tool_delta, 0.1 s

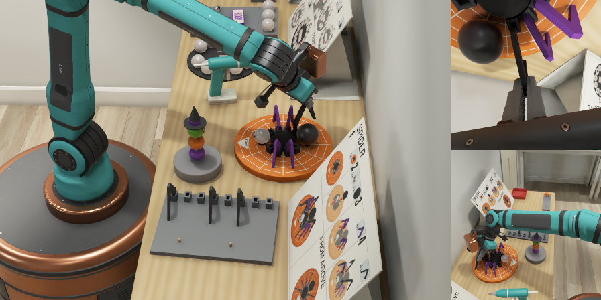R 176 1133 1502, 42 83 37, -67 0 74, 5. Camera 2042, -2 65 76, 100 3 0

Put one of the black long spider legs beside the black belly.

R503500504500500500495
